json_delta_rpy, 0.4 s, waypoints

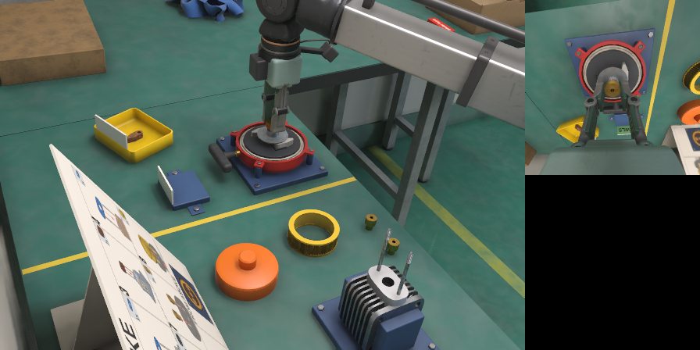R 709 476 90, 0 0 -100, -100 6 0, 24. Base. Camera -44 912 643, 69 -38 -62, -44 -89 6

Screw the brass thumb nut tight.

{"arm": {"position": {"x": 0.1, "y": -0.2, "z": 0.1}, "rotation": {"roll": 0.0, "pitch": 0.0, "yaw": -62.6}, "grip": 0.00}, "base": {"forward": -0.1, "left": 0.0, "turn_left": 0.0}}
